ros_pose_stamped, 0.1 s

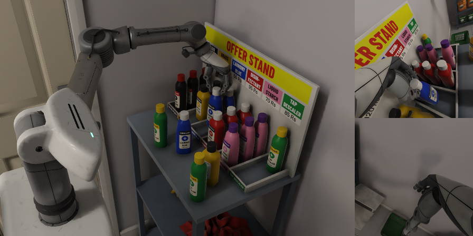R 489 -464 436, 0 0 -100, 100 0 0, 104, tips 9 -10 133, 25 112 135, 7 113 135, -11 113 131. L 687 459 194, 0 -1 -100, -70 71 -1, 22, tips 15 -31 134, 26 -70 136, 7 -69 135, -11 -47 60. Base. Camera 68 -439 826, 37 73 -58, 89 -45 0
right_pose: {position: {x: 0.4894, y: -0.4641, z: 0.4356}, orientation: {x: -0.707, y: -0.707, z: 0.001, w: 0.001}}
right_gripper: {position: 0.1037}
right_thumb: {thumb_x: 0.0088, thumb_y: -0.0100, thumb_z: 0.1331}
right_index: {index_x: 0.0249, index_y: 0.1122, index_z: 0.1349}
right_middle: {middle_x: 0.0065, middle_y: 0.1127, middle_z: 0.1353}
right_ring: {ring_x: -0.0114, ring_y: 0.1131, ring_z: 0.1313}
left_pose: {position: {x: 0.6875, y: 0.4592, z: 0.1940}, orientation: {x: 0.379, y: -0.925, z: 0.004, w: 0.003}}
left_gripper: {position: 0.0217}
left_thumb: {thumb_x: 0.0154, thumb_y: -0.0314, thumb_z: 0.1337}
left_index: {index_x: 0.0261, index_y: -0.0701, index_z: 0.1356}
left_middle: {middle_x: 0.0065, middle_y: -0.0685, middle_z: 0.1349}
left_ring: {ring_x: -0.0106, ring_y: -0.0468, ring_z: 0.0602}
base: {forward: 0.0000, left: 0.0000, turn_left: 0.000}

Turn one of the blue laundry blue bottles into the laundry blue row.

right_pose: {position: {x: 0.4888, y: -0.4642, z: 0.4357}, orientation: {x: -0.707, y: -0.707, z: 0.000, w: 0.001}}
left_pose: {position: {x: 0.6933, y: 0.4594, z: 0.1770}, orientation: {x: 0.351, y: -0.937, z: 0.005, w: 0.000}}
left_gripper: {position: 0.0069}
left_thumb: {thumb_x: 0.0154, thumb_y: -0.0584, thumb_z: 0.1237}
left_index: {index_x: 0.0231, index_y: -0.0543, index_z: 0.1303}
left_middle: {middle_x: 0.0060, middle_y: -0.0569, middle_z: 0.1298}
left_ring: {ring_x: -0.0106, ring_y: -0.0469, ring_z: 0.0602}
base: {forward: -0.0001, left: -0.0001, turn_left: 0.000}
